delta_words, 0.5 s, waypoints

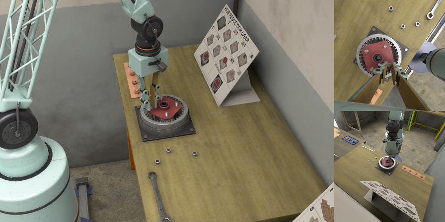R -77 1041 1264, 0 100 -1, -81 -1 -58, 17. Camera 1938, -1 65 76, 100 1 0

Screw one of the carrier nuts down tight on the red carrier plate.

R right 2 away 1 cw 29 open 10
